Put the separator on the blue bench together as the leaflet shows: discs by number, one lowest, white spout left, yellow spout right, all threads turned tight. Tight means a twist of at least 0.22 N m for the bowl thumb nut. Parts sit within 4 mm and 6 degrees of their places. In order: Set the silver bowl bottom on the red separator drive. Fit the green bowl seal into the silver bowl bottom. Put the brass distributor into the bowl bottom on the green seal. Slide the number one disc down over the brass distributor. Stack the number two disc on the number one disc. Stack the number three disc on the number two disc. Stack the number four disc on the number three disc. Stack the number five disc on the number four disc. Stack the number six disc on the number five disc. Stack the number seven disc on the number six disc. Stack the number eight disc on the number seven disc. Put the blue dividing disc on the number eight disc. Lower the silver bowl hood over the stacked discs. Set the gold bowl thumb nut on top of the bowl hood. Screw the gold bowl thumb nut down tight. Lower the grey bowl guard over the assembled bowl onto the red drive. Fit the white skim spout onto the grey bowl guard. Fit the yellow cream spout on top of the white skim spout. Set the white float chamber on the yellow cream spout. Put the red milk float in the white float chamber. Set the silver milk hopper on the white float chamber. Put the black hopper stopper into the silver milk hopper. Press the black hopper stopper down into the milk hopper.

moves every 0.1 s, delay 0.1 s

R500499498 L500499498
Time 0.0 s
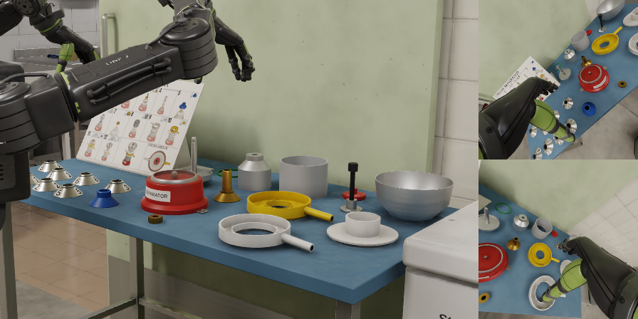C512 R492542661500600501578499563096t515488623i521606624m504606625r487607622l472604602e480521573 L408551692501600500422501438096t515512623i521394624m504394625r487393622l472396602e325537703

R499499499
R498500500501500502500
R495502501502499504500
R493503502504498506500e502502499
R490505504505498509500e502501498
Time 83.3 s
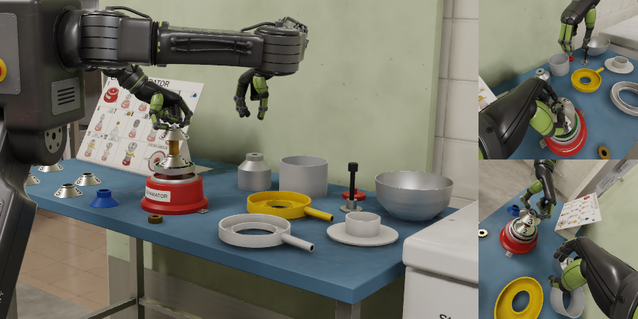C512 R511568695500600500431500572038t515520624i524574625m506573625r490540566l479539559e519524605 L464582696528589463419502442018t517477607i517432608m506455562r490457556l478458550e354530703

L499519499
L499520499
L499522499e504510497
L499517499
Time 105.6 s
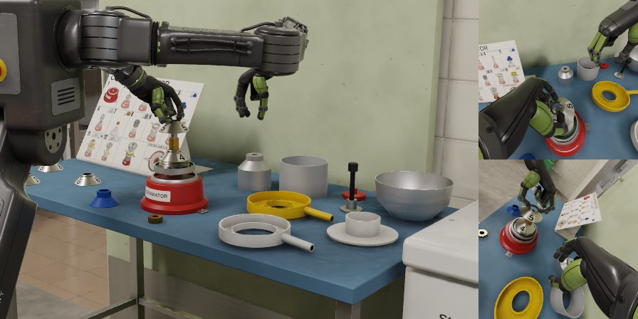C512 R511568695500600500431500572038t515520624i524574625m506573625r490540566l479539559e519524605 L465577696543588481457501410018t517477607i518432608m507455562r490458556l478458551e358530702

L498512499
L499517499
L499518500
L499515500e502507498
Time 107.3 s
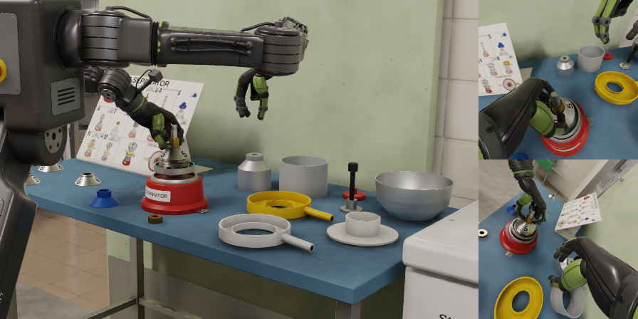C512 R511568695500600500431500572038t515520624i524574625m506573625r490540566l479539559e519524605 L464593696542589481457501410019t517478607i518431608m507455562r490458556l478458551e358540700

L499484499i499495499m500501506r500503503l501503503
L498470500t500500499m500500507r500501506l500501504e502480504
L498460500t500501499i500498499m500500506r500500504l501501503e501474505
L494466503500501500500i500498500m500500505r500500503l500499504e495479505
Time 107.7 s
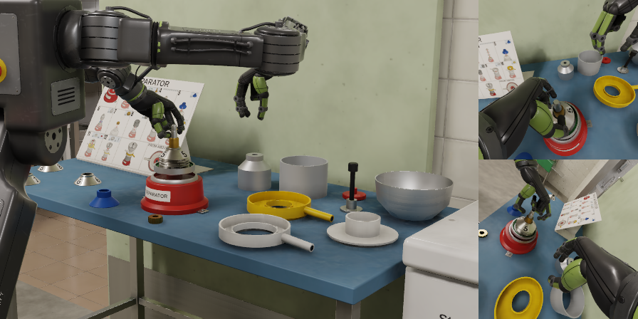C512 R511568695500600500431500572038t515520624i524574625m506573625r490540566l479539559e519524605 L464583696542589481457501410026t517481607i517425608m507456569r490460561l478460554e358535701

L487482509500502500500m500501504r500500502l501501504e488489505
L475501519500503500500r500500502l501501504e473498507
L464516529500504500500r500500502e461506507
L457523535500504500500r500500502l500500501e455508505
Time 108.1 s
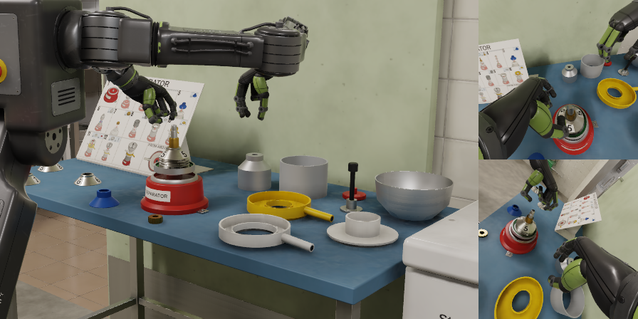C512 R511568695500600500431500572038t515520624i524574625m506573625r490540566l479539559e519524605 L457579703541589480454501411027t517482606i517423608m507457574r490460564l479461559e352529704

L454524537500504500500m500500501r500500502e454507502
L453525537500505500500e457504500
L454526537500505500500e461501498
L454525537500505500500
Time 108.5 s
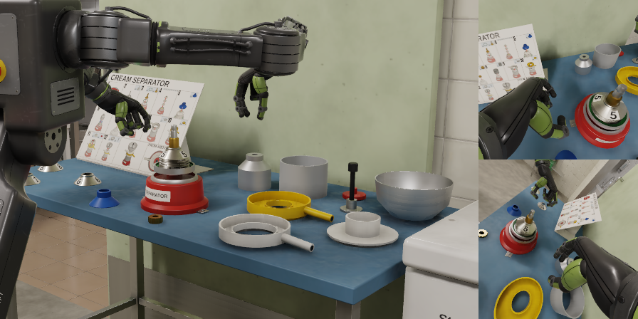C512 R511568695500600500431500572038t515520624i524574625m506573625r490540566l479539559e519524605 L437590719540589477448501414027t517482606i517423608m507457574r490460566l479461560e331532705

L454524537500504500500
L454525536500504500500
L457524534500505500500
L460521533500505500500
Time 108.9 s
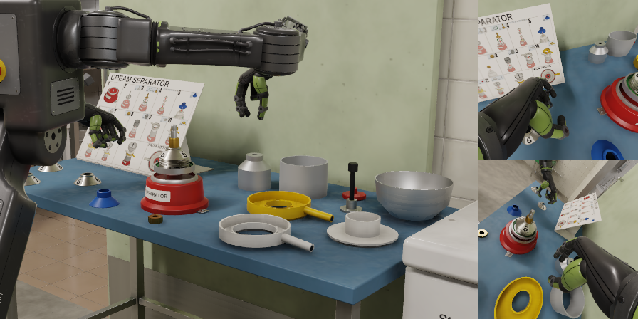C512 R511568695500600500431500572038t515520624i524574625m506573625r490540566l479539559e519524605 L417601735538589474443500418027t517482606i517423608m507457574r490460566l479461560e318532703

L462519530500504500500
L466519527500504499500
L469521523500504499500
L477521516501504500500
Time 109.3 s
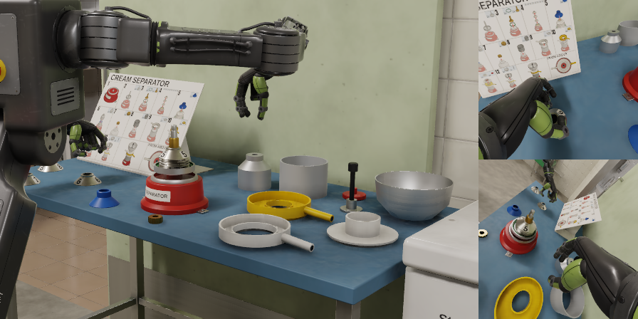C512 R511568695500600500431500572038t515520624i524574625m506573625r490540566l479539559e519524605 L401611749537589472439500421027t517482606i517423608m507457574r490460566l479461560e312539700

L490518507
L498513500
L500507498
hold
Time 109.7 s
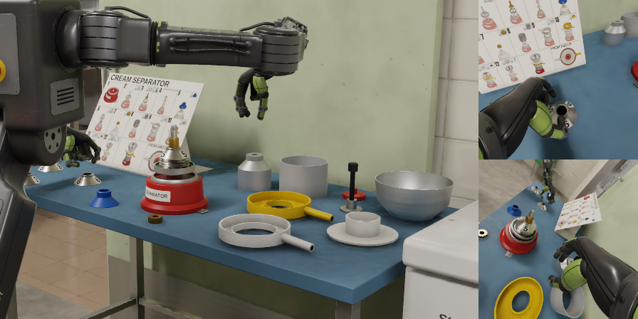C512 R511568695500600500431500572038t515520624i524574625m506573625r490540566l479539559e519524605 L397618752535589472437501423027t517482606i517423608m507457574r490460566l479461560e313548698

hold
L501502498
L503505497500500499500
L503509496
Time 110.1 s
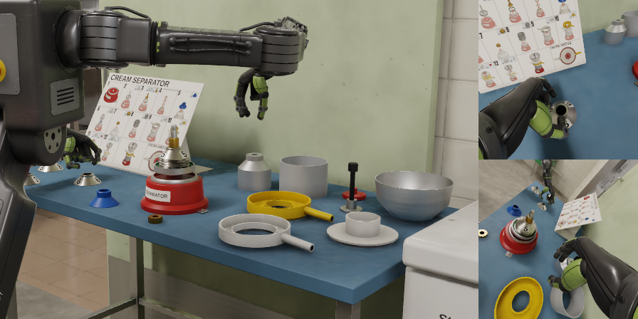C512 R511568695500600500431500572038t515520624i524574625m506573625r490540566l479539559e519524605 L397619752535589472437501423027t517482606i517423608m507457574r490460566l479461560e314548698

L501512497
L500511498
L499508499
hold
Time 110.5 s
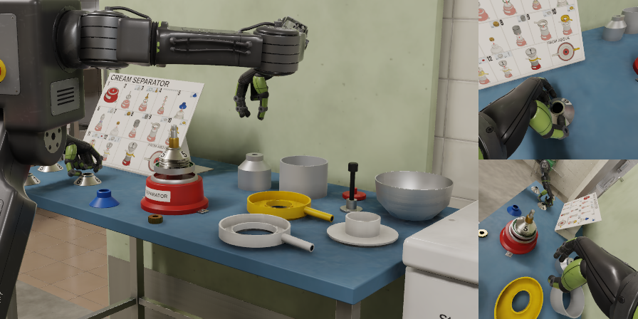C512 R511568695500600500431500572038t515520624i524574625m506573625r490540566l479539559e519524605 L398624751536589472437501423027t517482606i517423608m507457574r490460566l479461560e316552697

hold
hold
L499499499t500495500i500505500
hold
Li500505500
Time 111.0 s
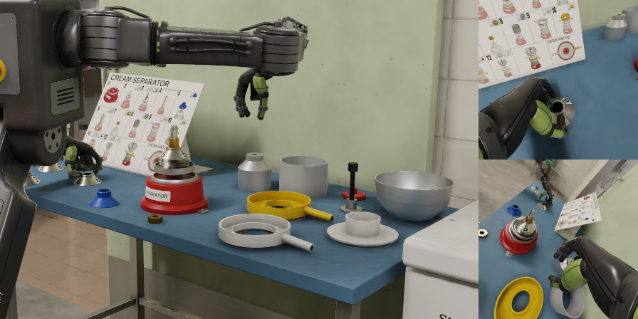C512 R511568695500600500431500572038t515520624i524574625m506573625r490540566l479539559e519524605 L398625751536589472437501423023t516480606i517426608m507457574r490460566l479461560e316553697

Li500505500
Li500505500
Lt499502500i500501499
Lt500499499i501502498m500500498r500500498l500500498
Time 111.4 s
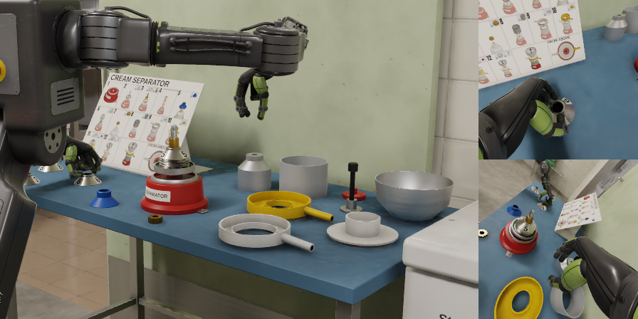C512 R511568695500600500431500572038t515520624i524574625m506573625r490540566l479539559e519524605 L398625751536589472437501423019t517478606i517431608m507457574r490460566l479461560e316553697

Li500501499m500500497r500500497l501500497
Lt500496499i500504499m500500497r500500497
Li500505500m500500497r500500497l501499498
Lt500496500i501505499m500500497r500500497l500499498
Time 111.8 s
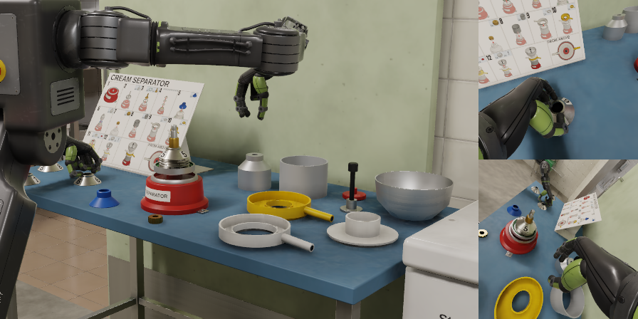C512 R511568695500600500431500572038t515520624i524574625m506573625r490540566l479539559e519524605 L398625751536589472437501423018t517477606i517432607m507456571r490460563l479461557e316553697

Lm500500497r500500497l500500498
Lt500495499i501506498m500500497r500500497l500500498
L499496499t500494498i501508497m500500497r500499497l500499498
L499489499m500500497l500499498
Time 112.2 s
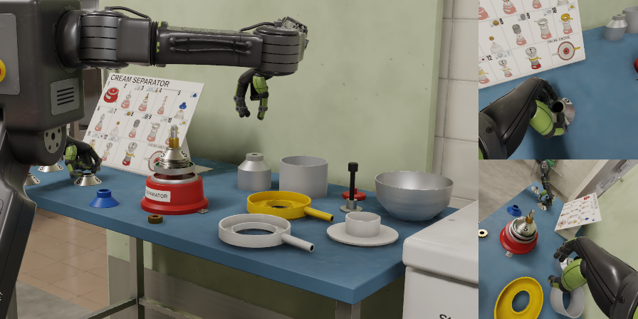C512 R511568695500600500431500572038t515520624i524574625m506573625r490540566l479539559e519524605 L398625751536589472437501423017t517476607i517432608m507456567r490460559l479460554e316553697

L501475498m500500497r500499498l500499498
L504459496t500497498i501505498r500499498
L513455487i501504499m500499499l500499499
L528460475i501505498r499499500e503464512
